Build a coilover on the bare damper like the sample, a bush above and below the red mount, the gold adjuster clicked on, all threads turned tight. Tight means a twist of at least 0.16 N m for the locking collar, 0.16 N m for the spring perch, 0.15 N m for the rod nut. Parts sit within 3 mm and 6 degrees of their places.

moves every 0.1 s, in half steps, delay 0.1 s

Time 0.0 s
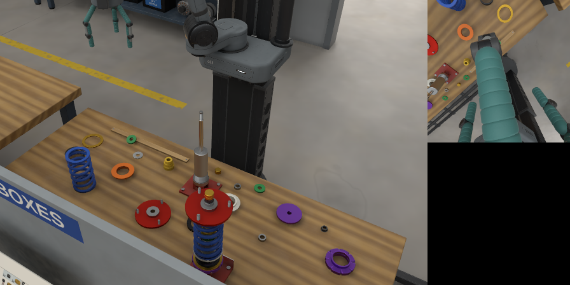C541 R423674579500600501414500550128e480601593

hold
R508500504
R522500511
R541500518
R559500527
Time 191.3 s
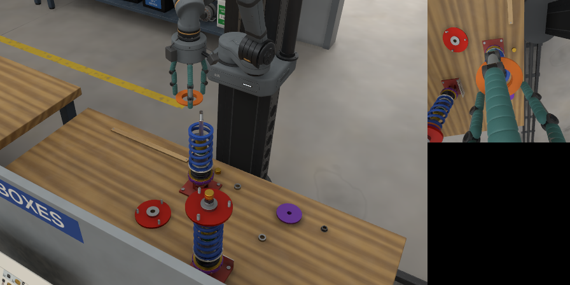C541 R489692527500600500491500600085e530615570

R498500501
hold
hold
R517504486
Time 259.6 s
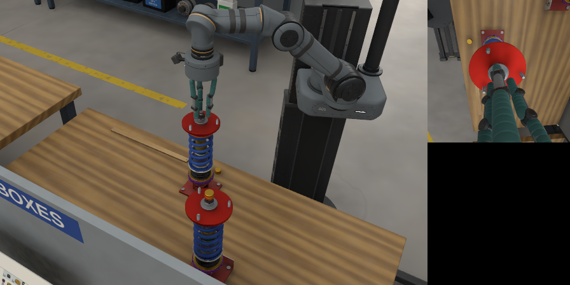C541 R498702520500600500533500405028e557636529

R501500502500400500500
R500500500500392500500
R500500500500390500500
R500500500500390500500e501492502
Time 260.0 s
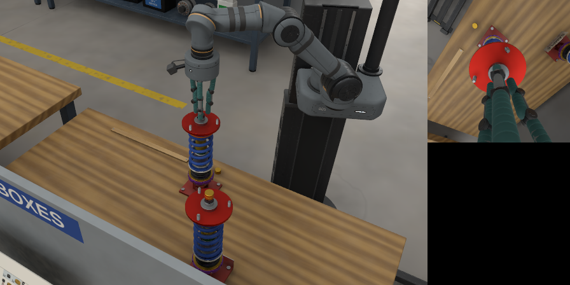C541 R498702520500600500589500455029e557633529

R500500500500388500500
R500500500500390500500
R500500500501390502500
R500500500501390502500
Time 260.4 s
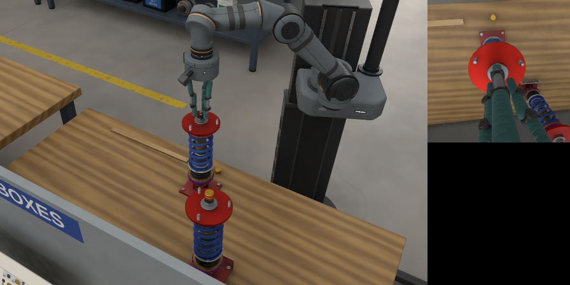C541 R498702521500600500593500536028e557631529

R502498499500390500500
R500500500500388500500
R498500501500390500500
R500500500500390500500
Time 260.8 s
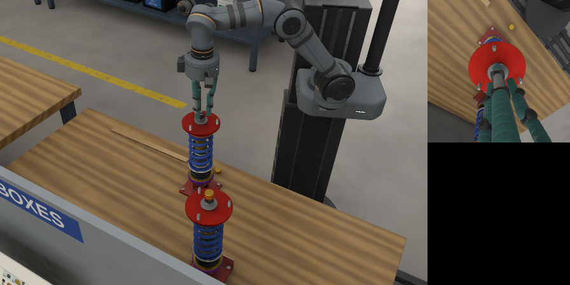C541 R498702520500600500537500593028e557628530

R500500500500390500500
R500500500500388500500e499496502
R500500500500390500500
R500500500501390502500
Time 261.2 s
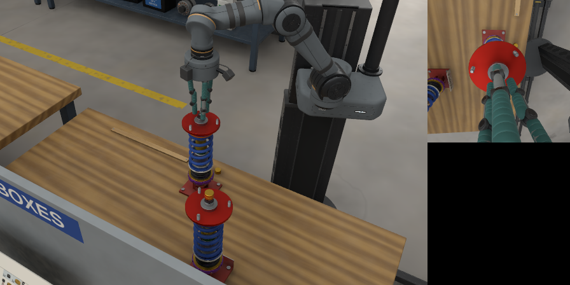C541 R498702520500600500457500590028e556626531

R500500500501390502500
R500500500502390499500
R500500500502390499500
R500500500500388500500
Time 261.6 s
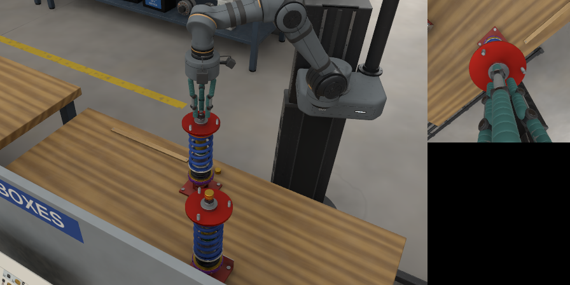C541 R498702520500600500404500529029e556624532

R500498500500390500500
R500500500500394500500
R500500500500410500485
R500500500500434500500
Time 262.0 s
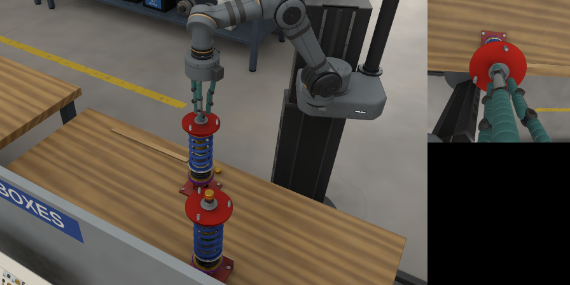C541 R498702520500600500411500455028e556622533

R500500500500462500500
R500500500500484500500
R502500499500506500500
R502500499500526500500e504508493
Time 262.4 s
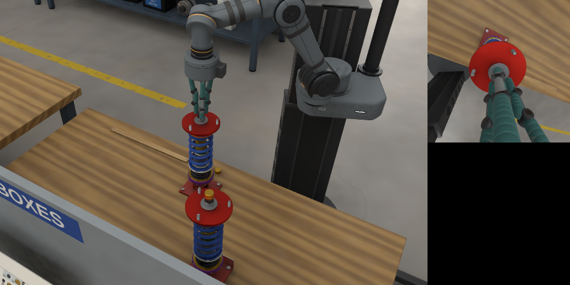C541 R498702520500600500419500442018e556622534

R500500500500554500500
R502500499500582500500
R500500500500600500500
R500500500499606498500
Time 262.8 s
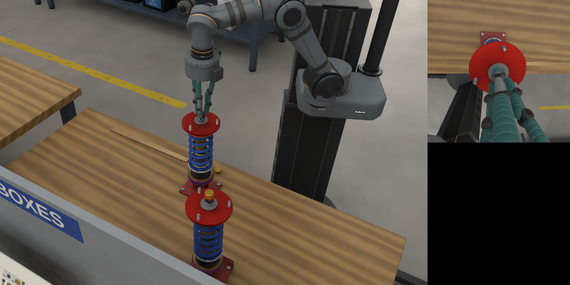C541 R498702520499600500400500493018e557624532

R500500500499610498500
R500500500500612500500
R502500499500612500500
R502500499498612501500
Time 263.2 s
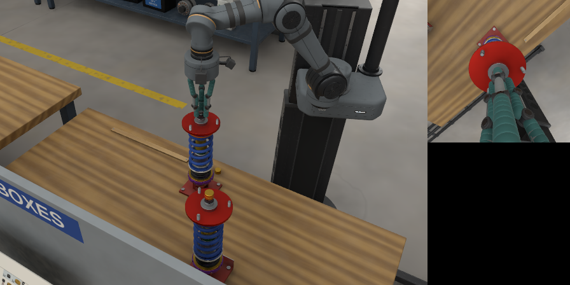C541 R498702520500600501427500569018e556625531

R502500499498610501500
R500500500500610500500
R500500500499610498500
R502500499498612499500e501516496
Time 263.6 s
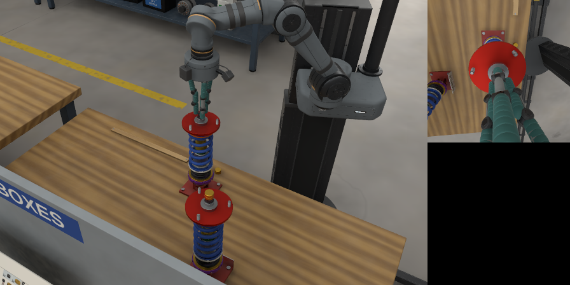C541 R498702520500600501500499600018e556627530

R502500499498612501500
R502500499500610500500
R502500499500610500500
R502500499500612500500
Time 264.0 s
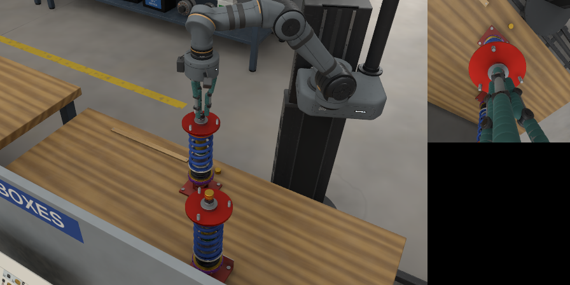C541 R498702520500600500574500567018e557630530

R502500499500610500500
R502500499499610498500
R502500499499612498500
R502500499499612498500
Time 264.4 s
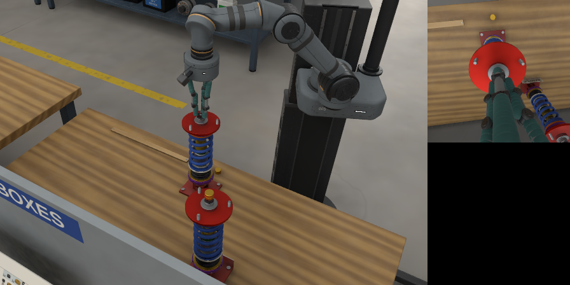C541 R498702520500600500600500491018e557632529

R502500499500610500500e497520497
R502500499500610500500
R502500499500610500500
R502500499500608500500
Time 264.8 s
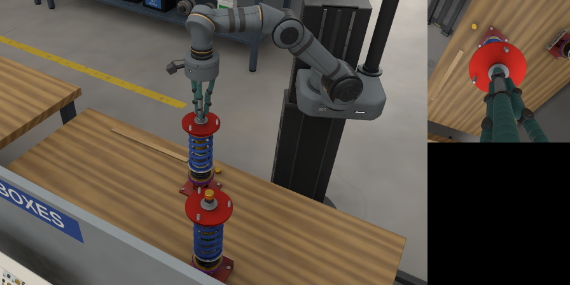C541 R498702520500600500562500421018e556636529

R502500499500592500500
R502500499500566500500
R502500499498540499500
hold
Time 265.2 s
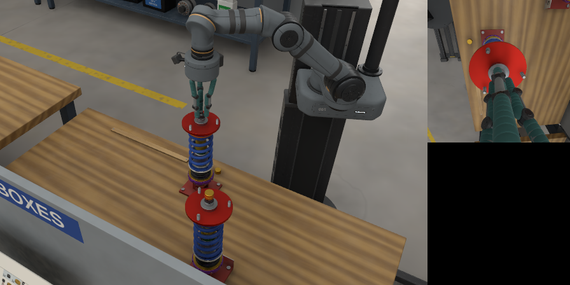C541 R498702520500600500514500401018e556637529

R502498499500504500500
hold
hold
R502498499500498500510
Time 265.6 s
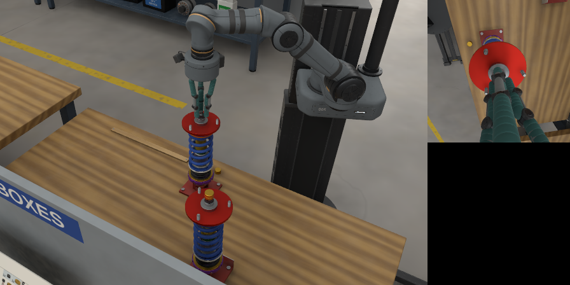C541 R498702520500600500511500401018e556637529

hold
hold
R498500501
hold
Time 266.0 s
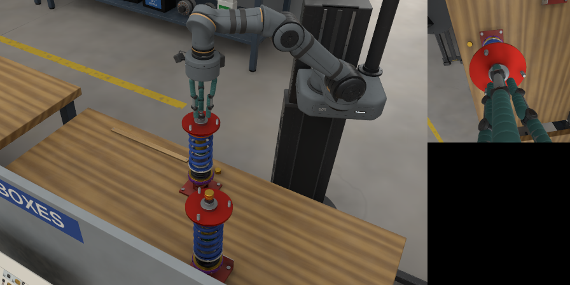C541 R498702520500600500512500401029e557637529

hold
R500500500500490500500
R500500500500474500500
R500500500500448500500
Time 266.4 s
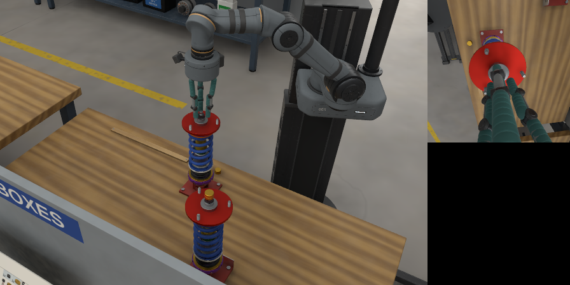C541 R498702520500600500521500402029e556637529

R501500502500418500500
R500500500500400500500
R500500500500392500500
R500500500501388502500
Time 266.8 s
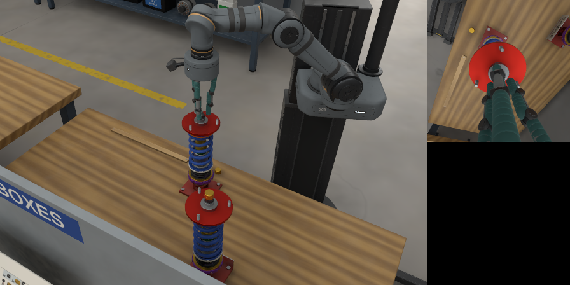C541 R498702520500600500578499438029e556634529

R500500500501388502500
R502500499500390500500e498494501
R500500500500390500500
R500500500500390500500
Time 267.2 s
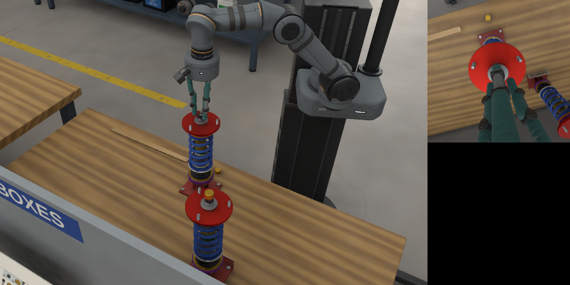C541 R498702520500600500599500515029e557632529

R500500500501388502500
R498500501501388502500
R500498500500390500500
R500498500500388500500
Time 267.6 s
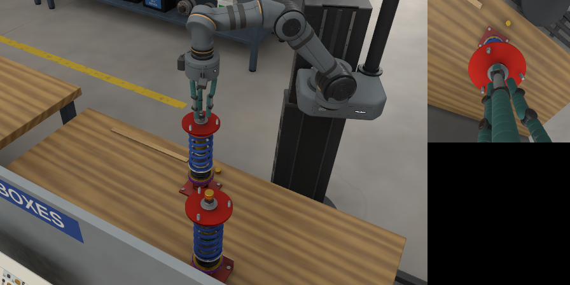C541 R498702520500600500556500583029e557629530

R500500500500388500500
R500500500500390500500
R500500500500390500500
R500500500500390500500
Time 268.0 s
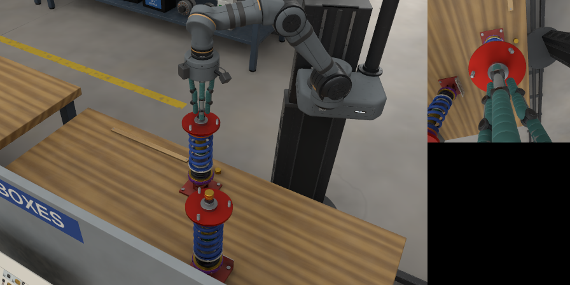C541 R498702520500600500476500597029e556626531

R500500500501390502500
R500500500501390502500e500498500
R500500500502388499500
R500500500502390499500
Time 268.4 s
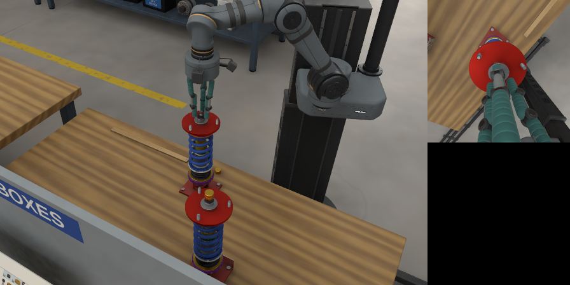C541 R498702520500600500412500548029e556625531

R498500501500390500500
R501500502500390500500
R500500500501392502500
R501500498500410500485
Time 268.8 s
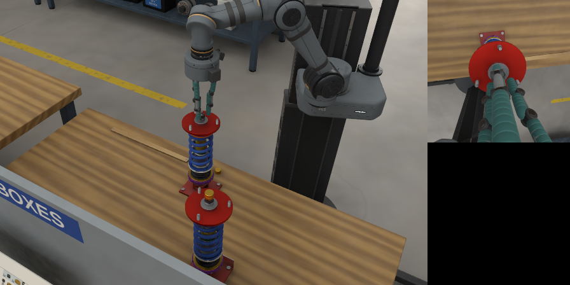C541 R498702521499600500405499469029e556623533

R500500500500434500500
R498500501500460500500
R501500502500484500500
R502500499500506500500
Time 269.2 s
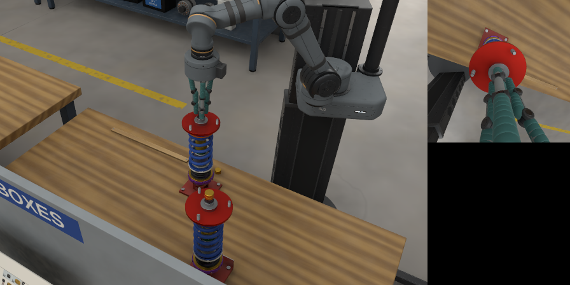C541 R498702520500600500420500440019e556622533

R502500499500526500500
R500500500500554500500
R500500500500582500500
R500500500499600498500
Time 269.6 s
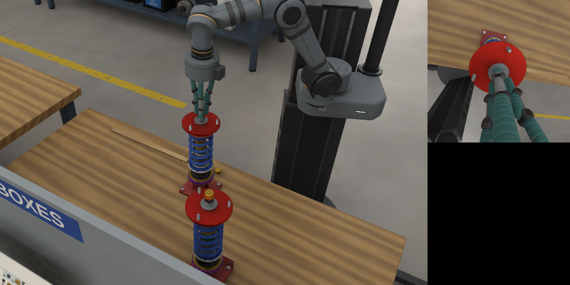C541 R498702520499600500404500473018e556623533

R500500500499608498500
R500500500500612500500
R502500499500610500500
R502500499500612500500e504514493
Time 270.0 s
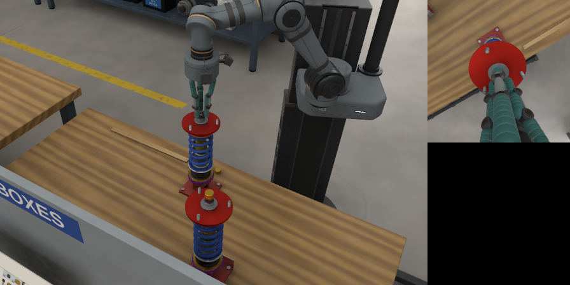C541 R498702520500600501414500552018e556624531

R500500500498610501500
R500500500498610501500
R500500500500610500500
R502500499499612498500
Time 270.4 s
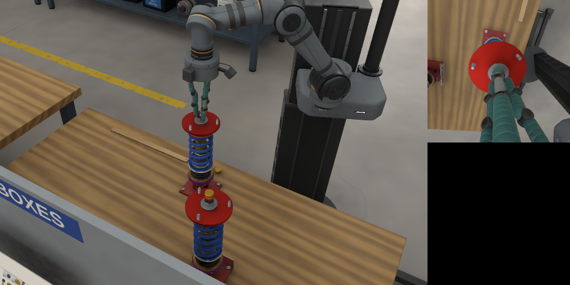C541 R498702520500600501480499598018e556627530

R502500499498612501500
R502500499498610501500
R502500499500610500500
R500500500499610498500e499516496
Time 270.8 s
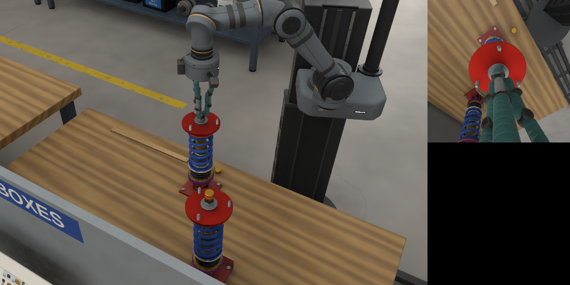C541 R498702520500600500558500581018e557629530

R502500499499612498500
R502500499500612500500
R502500499500612500500
R502500499500612500500
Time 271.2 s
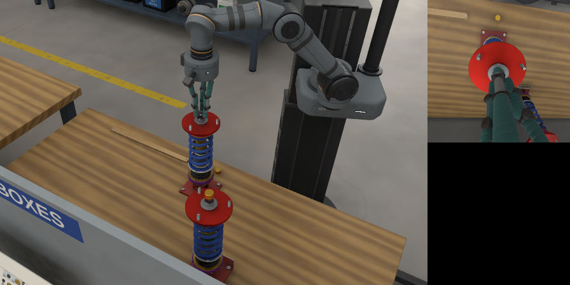C541 R498702520500600500599500512018e557632529

R502500499500612500500
R502500499500612500500
R502500499499612498500e499522498
R502500499499610498500
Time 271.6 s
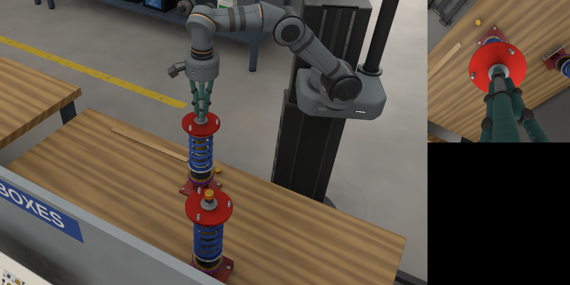C541 R498702520500600500576500435019e557635529

R502500499500608500500
R502500499500594500500
R502500499500570500500
R502500499499544498500
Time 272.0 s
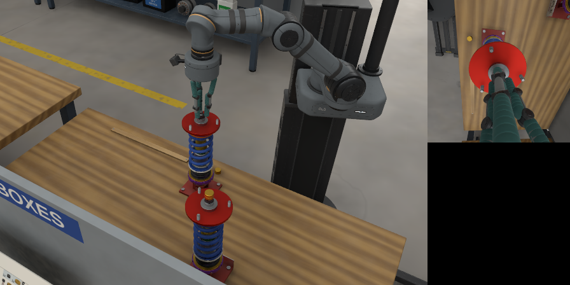C541 R498702520500600500521500402019e556637528

R502500499499520498500
hold
hold
R502500499500502500510
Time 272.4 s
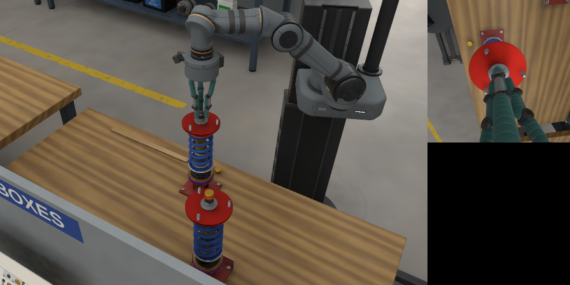C541 R498702520500600500513500401019e556638528

R502500499500502500509
hold
hold
R498500501500492500500
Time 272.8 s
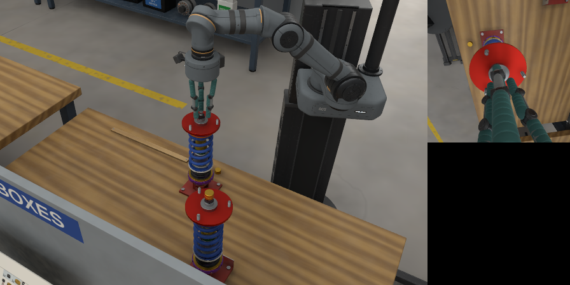C541 R498702520500600500512500401028e556638528

R498500501500474500500
R500500500500450500500
R500500500500424500500
R501500502500406500500
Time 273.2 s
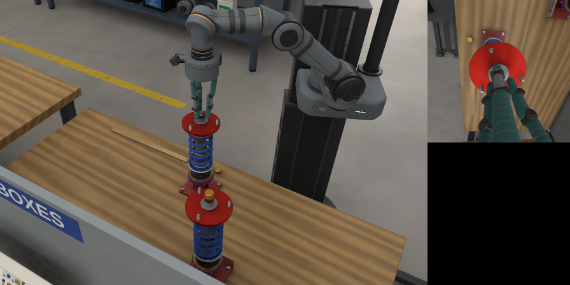C541 R498702520500600500546500411028e556636529

R500500500500400500500
R500498500500414500484
R500500500501436502500
R498500501501462502500
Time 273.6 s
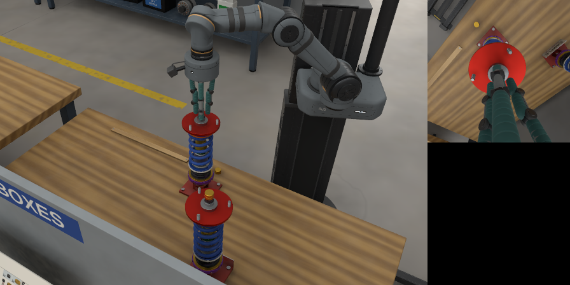C541 R498702521500600500589500455022e557633529

hold
R502500499499506498500
R502500499498522499500
R502500499498534501492
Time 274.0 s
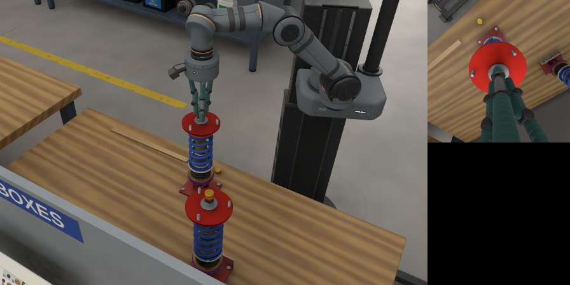C541 R498702520500600500590500456020e556633529

R502500499500538500500
R500500500500532500500
hold
hold
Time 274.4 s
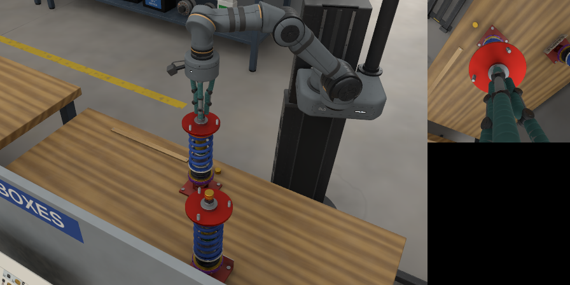C541 R498702520500600500580500440020e557634529

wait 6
R502502499
hold
hold
R500502500499502498513
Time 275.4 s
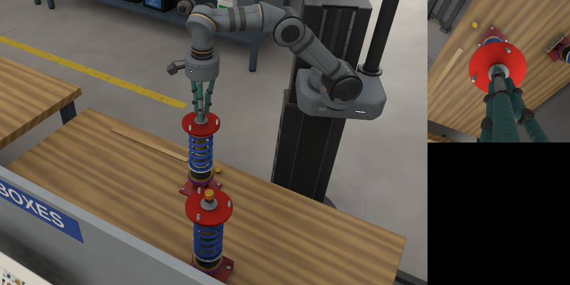C541 R498702521500600500579500439020e557634529

hold
R502502499500502500500
hold
R500498500
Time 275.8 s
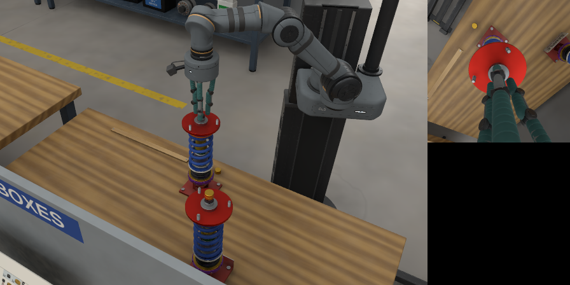C541 R498703520500600499579500439033e557634529

hold
R498496501
R500478500
R501458502
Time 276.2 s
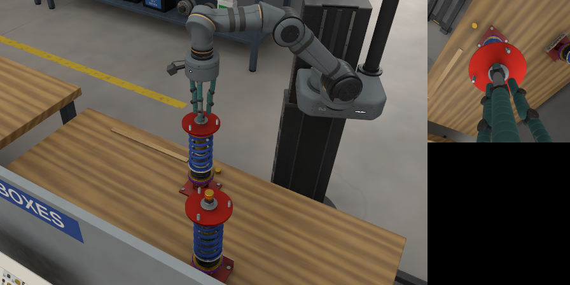C541 R498702520500600500579500438033e557633529

R497458511
R491470527499498498500
R480486555499496498500
R474498579498494499500
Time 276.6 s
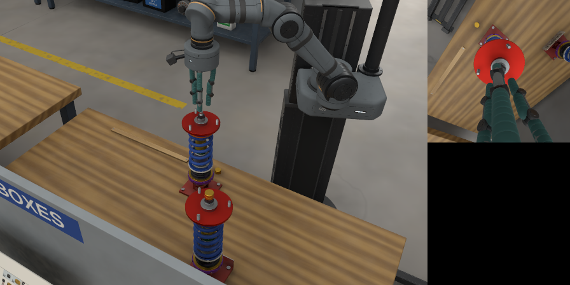C541 R497694524500600500580500439033e554631533

R476520595496492499500e478510549
R483540598496492499500
R496566580498494499500
R508586560498496499509
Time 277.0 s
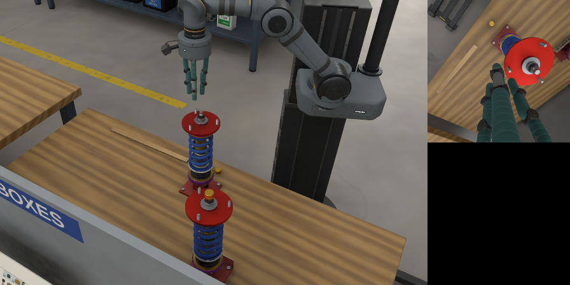C541 R493700544501600497583497444033e550633543

R520598538
R527604524500500500500
R530604511500500500500
R532606504498500499500
